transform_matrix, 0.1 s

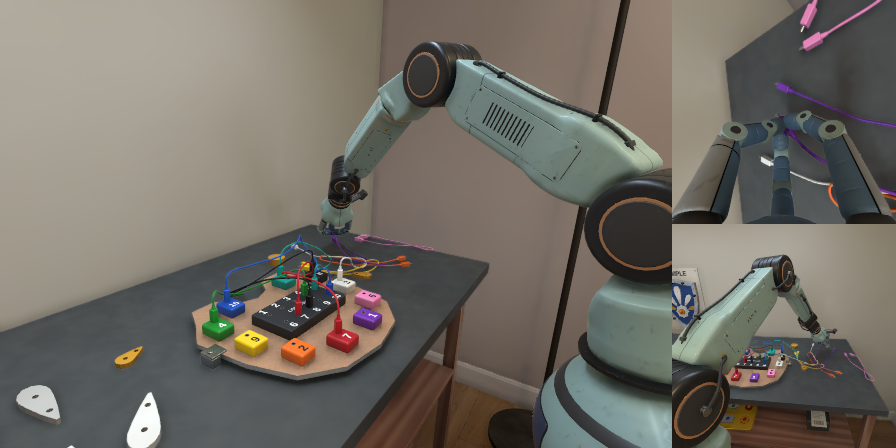R 647 -339 815, 46 -48 -75, -53 53 -67, 3, tips 0 -7 143, 11 2 145, -10 2 145. Base. Camera 34 569 1143, 53 -80 -27, -83 -56 3
matrix: -0.713 -0.526 0.465 0.647 -0.702 0.529 -0.477 -0.339 0.005 -0.666 -0.746 0.815; gripper: 0.003; thumb: 0.000 -0.007 0.143; index: 0.011 0.002 0.145; middle: -0.010 0.002 0.145
base: 0.000 0.000 0.000

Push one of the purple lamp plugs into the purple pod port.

matrix: -0.713 -0.526 0.463 0.646 -0.701 0.530 -0.477 -0.339 0.006 -0.665 -0.747 0.824; gripper: 0.019; thumb: 0.000 0.009 0.132; index: -0.019 -0.010 0.121; middle: 0.020 -0.010 0.121
